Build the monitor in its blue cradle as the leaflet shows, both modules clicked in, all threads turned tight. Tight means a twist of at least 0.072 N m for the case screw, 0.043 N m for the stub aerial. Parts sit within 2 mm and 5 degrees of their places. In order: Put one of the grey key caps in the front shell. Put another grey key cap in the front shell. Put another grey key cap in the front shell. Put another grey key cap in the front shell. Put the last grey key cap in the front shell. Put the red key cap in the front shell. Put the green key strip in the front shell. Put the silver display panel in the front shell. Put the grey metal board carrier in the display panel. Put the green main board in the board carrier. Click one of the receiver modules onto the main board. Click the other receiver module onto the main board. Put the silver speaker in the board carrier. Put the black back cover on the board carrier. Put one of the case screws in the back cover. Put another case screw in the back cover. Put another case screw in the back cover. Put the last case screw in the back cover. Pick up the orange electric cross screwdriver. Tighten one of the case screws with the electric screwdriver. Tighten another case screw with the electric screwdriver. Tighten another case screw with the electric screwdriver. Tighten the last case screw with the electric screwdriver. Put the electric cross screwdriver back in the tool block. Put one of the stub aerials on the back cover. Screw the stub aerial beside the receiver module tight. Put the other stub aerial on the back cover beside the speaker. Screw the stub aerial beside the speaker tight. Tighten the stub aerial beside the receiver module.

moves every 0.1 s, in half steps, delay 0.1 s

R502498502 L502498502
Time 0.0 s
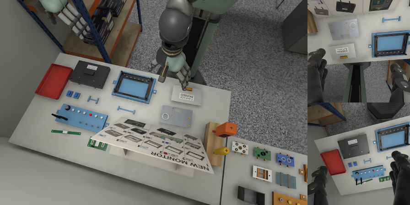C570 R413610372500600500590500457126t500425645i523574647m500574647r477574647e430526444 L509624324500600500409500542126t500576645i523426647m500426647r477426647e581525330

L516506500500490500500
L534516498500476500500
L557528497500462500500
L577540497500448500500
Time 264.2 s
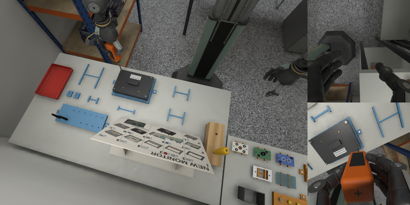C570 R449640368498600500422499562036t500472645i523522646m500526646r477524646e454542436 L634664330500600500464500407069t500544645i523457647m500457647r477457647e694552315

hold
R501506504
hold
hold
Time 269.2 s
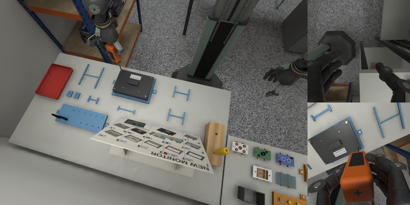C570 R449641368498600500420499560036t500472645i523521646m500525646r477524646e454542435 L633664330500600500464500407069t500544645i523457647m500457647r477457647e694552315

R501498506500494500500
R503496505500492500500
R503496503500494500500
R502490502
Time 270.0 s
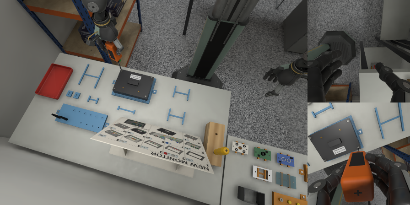C570 R449640368499600500417499555036t500472645i523522646m500526646r477524646e454542437 L633664330500600500464500407069t500544645i523457647m500457647r477457647e694552315

R502486500
R506478499
R529478493
R554482486
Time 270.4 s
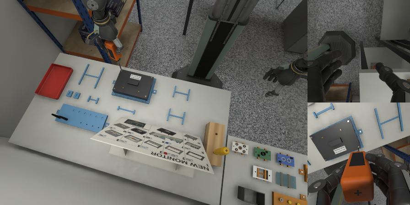C570 R451637368499600500417499555036t500472645i523522646m500526646r477524646e454542436 L633664330500600500464500407069t500544645i523457647m500457647r477457647e694552315

R578488480
R591494475
R595496474498500498500
R595496474
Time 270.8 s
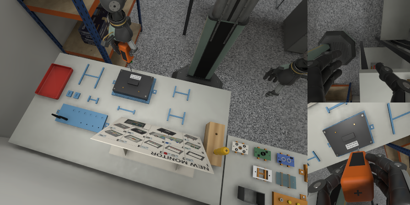C570 R469636362498600499417499555036t500472645i523522646m500526646r477524646e453540429 L633664330500600500464500407069t500544645i523457647m500457647r477457647e694552315

R595498476
R591498477
R574502481500500498500
R552504486
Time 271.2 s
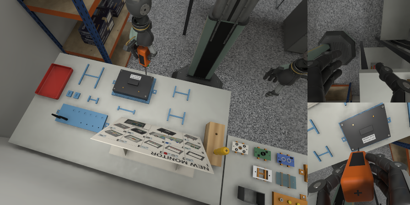C570 R488637356499600499417500555036t500472645i523522646m500526646r477524646e453538415 L633664330500600500464500407069t500544645i523457647m500457647r477457647e694552315

R528502496
hold
hold
hold
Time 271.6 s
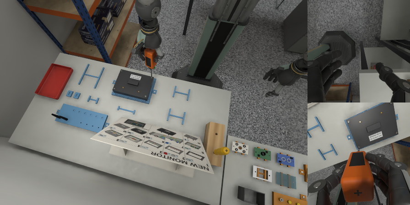C570 R491638356499600499417500556036t500472645i523522646m500526646r477524646e454538412 L633664330500600500464500407069t500544645i523457647m500457647r477457647e694552315

hold
hold
R502498500
R500498500
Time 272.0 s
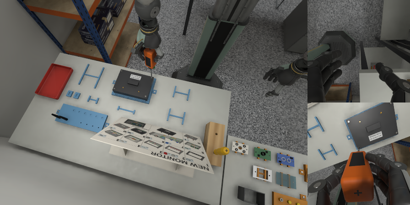C570 R491638355499600499417500555036t500472645i523522646m500526646r477524646e454538412 L633664330500600500464500407069t500544645i523457647m500457647r477457647e694552315

hold
hold
hold
R503502503
R503508503
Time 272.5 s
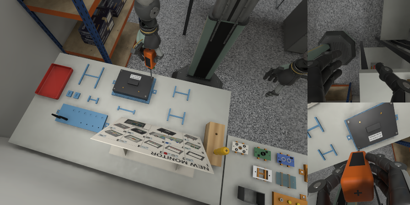C570 R491638355499600499417500555036t500472645i523522646m500526646r477524646e454538412 L633664330500600500464500407069t500544645i523457647m500457647r477457647e694552315

R503508503
R502506502
R500502502
hold
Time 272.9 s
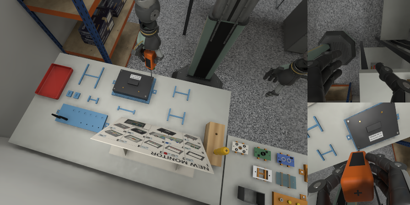C570 R491640356499600499417500555036t500472645i523522646m500526646r477524646e454539411 L633664330500600500464500407069t500544645i523457647m500457647r477457647e694552315

hold
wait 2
R502502502
R502506502
R503508503
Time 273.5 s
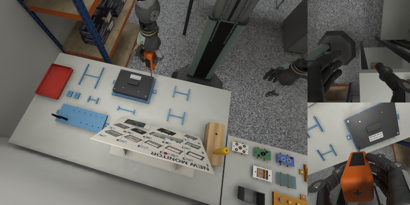C570 R491640356499600499417500555036t500472645i523522646m500525646r477523646e454539411 L633664330500600500464500407069t500544645i523457647m500457647r477457647e694552315

hold
hold
hold
hold
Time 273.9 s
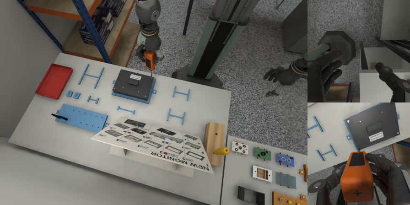C570 R491640356499600499417500555036t500472645i523522646m500525646r477523646e454539411 L634664330500600500464500407069t500544645i523457647m500457647r477457647e694552315

hold
R501508504
hold
hold
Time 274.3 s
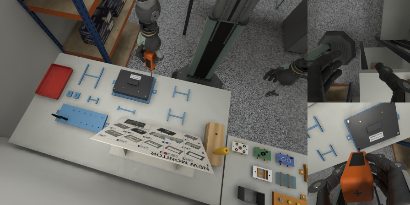C570 R491641355499600499417500555036t500472645i523522646m500525646r477523646e454539411 L634664330500600500464500407069t500544645i523457647m500457647r477457647e694552315

hold
hold
hold
R501508504
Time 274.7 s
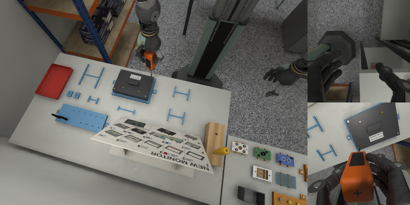C570 R491641355499600499417500555036t500472645i523522646m500525646r477523646e454539411 L634664330500600500464500407069t500544645i523457647m500457647r477457647e694552315

hold
hold
Ri500485495m500483495r500484496
hold
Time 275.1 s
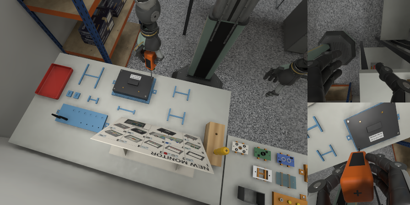C570 R491641355499600499417500555036t500472645i523522646m500525646r477523646e454539411 L634664330500600500464500407069t500544645i523457647m500457647r477457647e694552315

hold
R501508504
hold
hold
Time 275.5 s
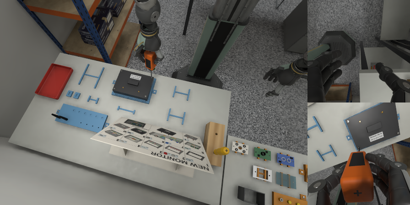C570 R491641355499600499417500555036t500472645i523522646m500525646r477523646e454539411 L634664330500600500464500407069t500544645i523457647m500457647r477457647e694552315

hold
hold
R501508504
hold
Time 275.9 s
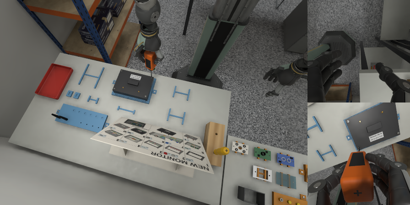C570 R491641355499600499417500555036t500472645i523522646m500525646r477523646e454539411 L634664330500600500464500407069t500544645i523457647m500457647r477457647e694552315

hold
hold
hold
hold
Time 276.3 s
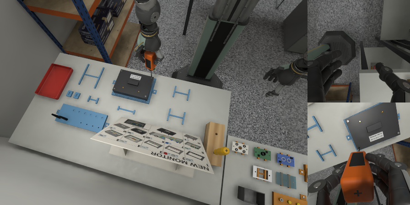C570 R491641356499600499417500555036t500472645i523522646m500525646r477524646e454539411 L634664330500600500464500407069t500544645i523457647m500457647r477457647e694552315

hold
hold
hold
hold
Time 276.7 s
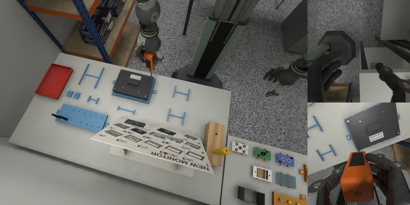C570 R491641356499600499416500555036t500472645i523522646m500525646r477524646e454539411 L634664330500600500464500407069t500544645i523457647m500457647r477457647e694552315

hold
hold
R501506504
hold
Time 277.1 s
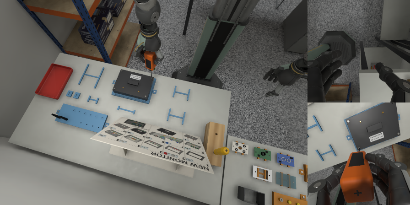C570 R491641355499600499416500554036t500472645i523521646m500525646r477524646e454539411 L634664330500600500464500407069t500544645i523457647m500457647r477457647e694552315

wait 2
R501502504
R501498504
R501498504498500500500
R501498504498494500500
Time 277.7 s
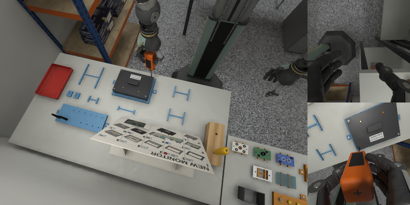C570 R491641356499600499415500552036t500472645i523521646m500525646r477524646e454540411 L633664330500600500464500407069t500544645i523457647m500457647r477457647e694552315

R501498504500492500500
R500496502500494500500
R502492500
R502486500
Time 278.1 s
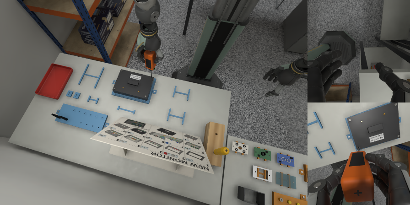C570 R491641356499600499412500548036t500472645i523522646m500526646r477524646e454539411 L633664330500600500464500407069t500544645i523457647m500457647r477457647e694552315

hold
hold
R503496503500498500500
hold
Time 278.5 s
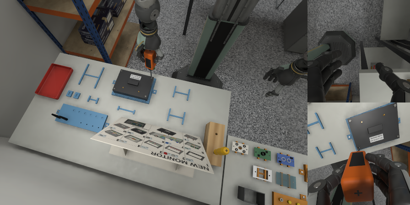C570 R491640356499600498413500549036t500472645i523522646m500526646r477524646e454539412 L633664330500600500464500407069t500544645i523457647m500457647r477457647e694552315

hold
R500488502
R500480498
R498478480
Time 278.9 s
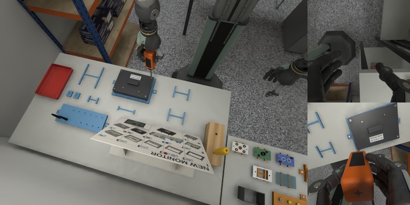C570 R491639356499600499412500548036t500472645i523522646m500526646r477524646e454539412 L633664330500600500464500407069t500544645i523457647m500457647r477457647e694552315

R490482457e506484464
R482490437e510480446
R478494421
R480498419502500500500
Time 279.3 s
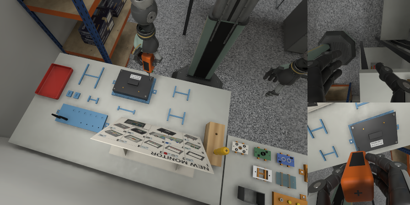C570 R487636342499600499412500548036t500472645i523522646m500526646r477524646e456535402 L633664330500600500464500407069t500544645i523457647m500457647r477457647e694552315

R481500426
R484500440
R489504461
R496502482
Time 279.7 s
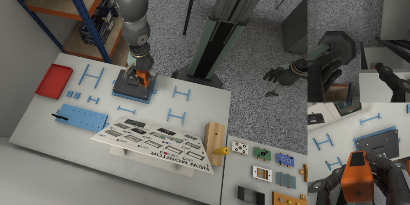C570 R483637329500600500412500548036t500472645i523522646m500526646r477524646e459535392 L633664330500600500464500407069t500544645i523457647m500457647r477457647e694552315

hold
hold
R500496502
hold
